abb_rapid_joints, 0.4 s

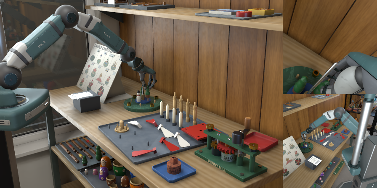R joints -47 47 83 9 13, 517 531 109, -5 15 -99, 80 60 5, 6, tips 15 36 125, 24 57 126, 6 58 125. Torso joints 637. Base. Camera 822 -1175 637, -19 93 -31, 98 19 -3
MoveAbsJ [-47.4,46.9,82.8,9.5,13.4], vmax, fine, tool0;
g_MoveTo 6.2;
Set_thumb [14.7,36.1,124.8];
Set_index [24.4,57.1,126.4];
Set_middle [6.2,57.5,124.9];
Set_torso [636.9];
Set_base [0.0,0.0,0.0];

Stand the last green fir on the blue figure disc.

MoveAbsJ [-47.4,47.4,83.8,7.1,11.5], vmax, fine, tool0;
g_MoveTo 0.0;
Set_thumb [17.6,48.8,120.9];
Set_index [22.3,48.6,123.5];
Set_middle [5.7,53.1,122.5];
